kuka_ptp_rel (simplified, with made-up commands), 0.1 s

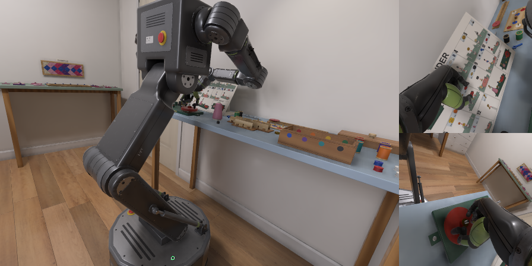R joints 63 4 -87 93 88 -64 -44, 277 147 841, -1 -1 -100, -60 80 0, 16, tips 17 25 107, 17 69 107, 6 43 74, -10 40 66, -21 39 59. L joints 55 63 -44 109 81 -71 -2, 484 263 994, 1 0 -100, -77 64 0, 13, tips 15 -27 124, 15 -67 125, 6 -44 74, -10 -41 66, -21 -40 60. Torso joints 423. Base. Camera -481 -636 1005, 71 64 -28, 69 -72 9

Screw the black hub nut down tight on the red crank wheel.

R: PTP_REL {A1 -0.11, A2 0.52, A3 -0.12, A4 1.01, A5 -1.50, A6 0.93, A7 2.86}
R: GRIP(16.4)
L: GRIP(12.5)
